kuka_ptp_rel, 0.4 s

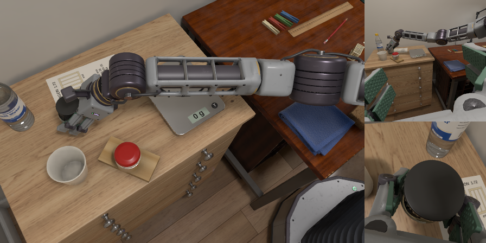R joints 49 51 -14 42 -140 53 5, 706 -822 863, 56 -36 -75, -54 -84 0, 62. L joints 46 31 -26 96 -55 81 -38, 538 50 1134, -26 -96 -13, -94 21 28, 112. Torso joints 279. Camera 708 -426 1536, -30 -31 -90, -82 57 7

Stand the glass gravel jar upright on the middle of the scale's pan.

R: PTP_REL {A1 2.07, A2 1.46, A3 -0.61, A4 2.37, A5 0.06, A6 3.75, A7 0.70}
R: GRIP(52.1)
L: PTP_REL {A1 0.04, A2 -0.04, A3 -0.04, A4 -0.08, A5 -0.03, A6 0.01, A7 -0.01}
